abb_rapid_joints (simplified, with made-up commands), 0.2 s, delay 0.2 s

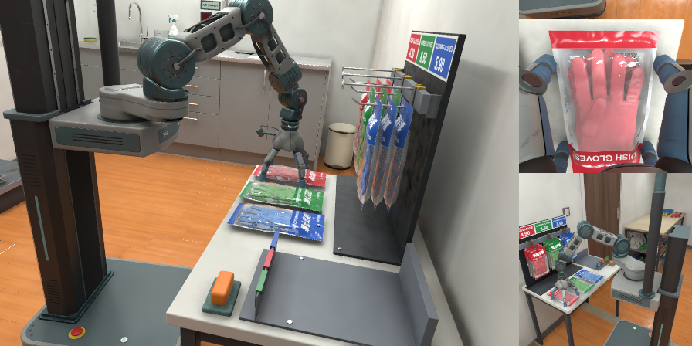R joints 29 -70 55 94 0 31 2, 516 192 9, 0 0 -100, 77 64 0, 160, tips 0 -93 156, 93 0 156, 0 93 155, -93 0 156. Torso joints 572. Base. Camera 525 -979 489, -8 92 -38, 99 11 7
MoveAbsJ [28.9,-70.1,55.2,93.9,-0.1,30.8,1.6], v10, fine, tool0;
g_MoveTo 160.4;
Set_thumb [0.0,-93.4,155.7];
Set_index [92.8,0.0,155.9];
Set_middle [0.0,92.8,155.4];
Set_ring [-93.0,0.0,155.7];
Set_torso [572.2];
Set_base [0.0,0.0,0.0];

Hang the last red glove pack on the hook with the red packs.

MoveAbsJ [29.1,-70.9,52.7,95.3,0.7,31.8,1.9], v60, fine, tool0;
g_MoveTo 147.8;
Set_thumb [0.0,-85.1,158.3];
Set_index [78.2,0.0,160.0];
Set_middle [0.0,78.6,159.7];
Set_ring [-77.5,0.0,160.2];
